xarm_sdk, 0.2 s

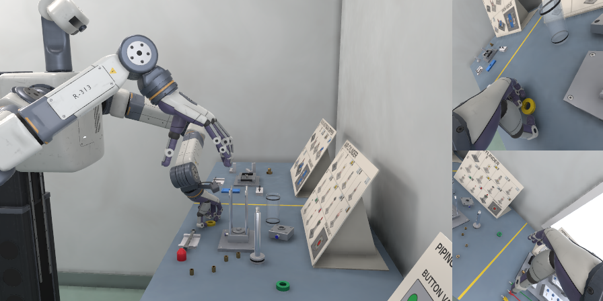R 500 -371 337, 0 0 -100, 99 17 0, 96, tips 15 -12 123, 21 106 124, 4 106 125, -13 107 122, -28 104 102. L 457 132 -4, 0 0 -100, -50 -87 0, 27, tips 16 -18 106, 16 -76 107, 6 -44 75, -10 -40 66, -21 -39 60. Base. Camera 629 -1146 517, -9 98 -20, 100 9 -1
right.set_servo_cartesian([499.9, -371.2, 336.9, -180.0, -0.1, 99.9])
right.set_gripper_position(850)
right.move_thumb(15.0, -12.0, 123.1)
right.move_index(21.1, 105.7, 124.2)
right.move_middle(4.0, 106.3, 125.3)
right.move_ring(-12.5, 106.8, 121.6)
right.move_little(-28.1, 104.4, 102.2)
left.set_servo_cartesian([456.7, 132.5, -4.2, -180.0, 0.1, -30.0])
left.set_gripper_position(242)
left.move_thumb(15.8, -17.5, 106.5)
left.move_index(16.2, -75.9, 107.1)
left.move_middle(6.1, -43.7, 74.7)
left.move_ring(-9.9, -40.1, 66.5)
left.move_little(-21.0, -39.0, 59.7)
base.move(0.0, 0.0, 0.0)

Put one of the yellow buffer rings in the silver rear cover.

right.set_servo_cartesian([500.0, -371.4, 336.6, -180.0, -0.1, 99.9])
right.move_thumb(14.9, -11.9, 123.1)
right.move_index(21.1, 105.6, 124.3)
right.move_middle(3.9, 106.2, 125.3)
right.move_ring(-12.6, 106.7, 121.6)
left.set_servo_cartesian([456.2, 131.5, -10.2, -180.1, 0.1, -30.0])
left.set_gripper_position(246)
left.move_thumb(15.5, -17.3, 106.7)
left.move_index(15.8, -76.7, 108.1)
left.move_middle(6.1, -43.5, 75.0)
left.move_ring(-9.9, -40.2, 67.0)
left.move_little(-20.7, -39.0, 59.8)
base.move(0.0, 0.1, 0.0)
